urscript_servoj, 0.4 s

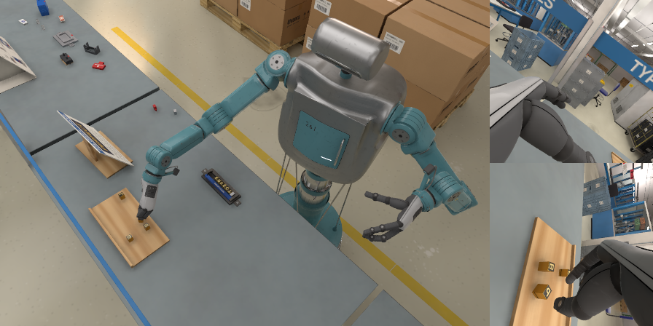R joints 54 24 -16 53 38 -53 -57, 691 -381 73, 33 -38 -86, 75 66 0, 15, tips 15 26 125, 16 67 126, 6 44 74. L joints 2 53 36 139 78 -61 88, 417 281 384, 39 -89 -25, -90 -42 8, 96, tips 15 12 123, 21 -106 124, 4 -106 125. Torso joints 356. Base. Camera 1039 290 1251, -51 -34 -79, -59 80 3
servoj([0.9359, 0.4269, -0.2804, 0.9237, 0.6587, -0.9282, -0.9943]) # right
rq_move(216) # right
set_thumb([0.015, 0.026, 0.125]) # right
set_index([0.016, 0.067, 0.126]) # right
set_middle([0.006, 0.044, 0.074]) # right
servoj([0.0273, 0.9169, 0.6290, 2.4216, 1.3677, -1.0657, 1.5329]) # left
rq_move(0) # left
set_thumb([0.015, 0.012, 0.123]) # left
set_index([0.021, -0.106, 0.124]) # left
set_middle([0.004, -0.106, 0.125]) # left
set_torso([0.356])
set_base([0.000, 0.000, 0.0000])

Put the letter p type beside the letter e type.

servoj([0.9567, 0.3947, -0.2804, 0.7611, 0.6979, -0.8157, -1.0936]) # right
rq_move(215) # right
set_index([0.015, 0.067, 0.126]) # right
set_middle([0.006, 0.044, 0.075]) # right
servoj([0.0269, 0.9166, 0.6299, 2.4220, 1.3682, -1.0661, 1.5326]) # left
set_base([0.000, 0.000, 0.0001])
